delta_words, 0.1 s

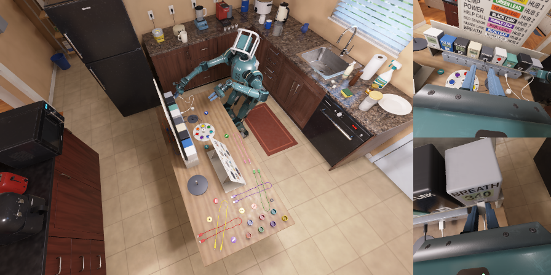R -449 1374 1414, -62 75 -24, -37 -1 93, 17. L -56 1157 1140, -83 41 -38, -42 -1 91, 27. Base. Camera 1508, -7 84 53, 100 8 0

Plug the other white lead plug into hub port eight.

R left 9 up 1 near 3 tipleft 1 close 17 L left 1 down 1 tipaway 0 B500500500
